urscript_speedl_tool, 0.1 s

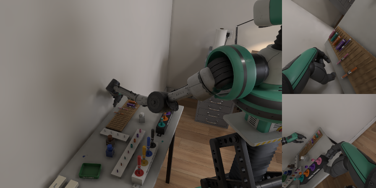R 283 736 1154, -71 30 -64, -51 40 76, 26, tips 15 27 124, 24 67 125, 6 68 125, -10 40 67, -21 39 60. L -150 784 1124, -28 95 12, -39 0 -92, 21, tips 15 -21 124, 15 -72 125, 6 -44 74, -10 -41 66, -21 -39 60. Base. Camera 840, 0 54 84, 100 0 0

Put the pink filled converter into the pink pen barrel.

speedl(in_tool([0.000, 0.000, 0.000, 0.00, 0.00, 0.00]), a=5) # right
rq_move(187) # right
set_thumb([0.000, 0.000, 0.000]) # right
set_index([0.000, 0.000, 0.000]) # right
set_middle([0.000, 0.000, 0.000]) # right
set_ring([0.000, 0.000, 0.000]) # right
set_little([0.000, 0.000, 0.000]) # right
speedl(in_tool([0.023, -0.026, 0.035, 0.00, 0.00, 0.00]), a=5) # left
rq_move(217) # left
set_thumb([0.000, 0.073, 0.000]) # left
set_index([0.000, -0.074, 0.000]) # left
set_middle([0.000, 0.000, 0.000]) # left
set_ring([0.000, 0.000, 0.000]) # left
set_little([0.000, 0.000, 0.000]) # left
set_base([0.000, 0.000, 0.00])
